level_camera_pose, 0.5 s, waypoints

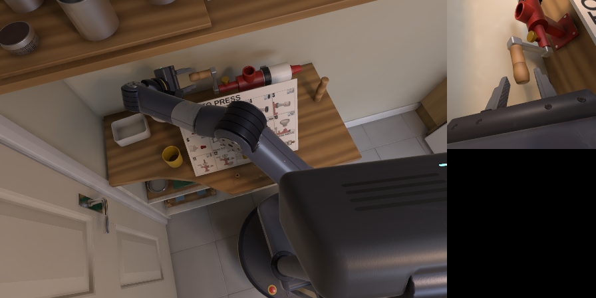R -163 703 578, 56 50 66, 18 71 -69, 46. Base. Camera 974, -6 91 40, 100 7 0
R459676394556550566518571431046 B500500500

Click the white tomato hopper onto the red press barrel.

R457674392
